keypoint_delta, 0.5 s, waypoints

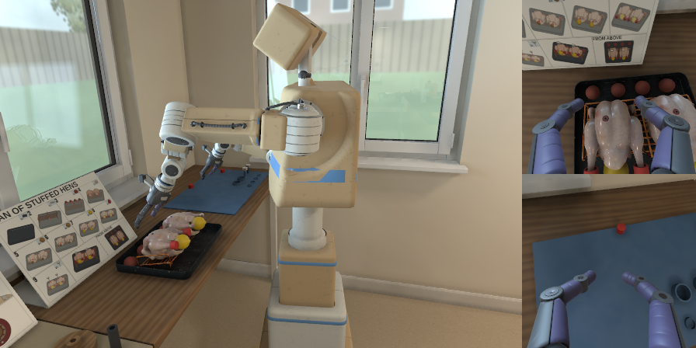R -280 540 1619, -45 82 36, 55 -6 83, 38, tips 0 -27 146, 0 27 146. L -401 505 1067, -53 83 16, 29 0 96, 76, tips 0 47 146, 0 -46 146. Base. Camera 659, -1 32 95, 100 3 0

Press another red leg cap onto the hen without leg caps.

R483499554514507503530515491t500500500i500500500 L500500500501500505499500496t500500500i500500500 B500500500
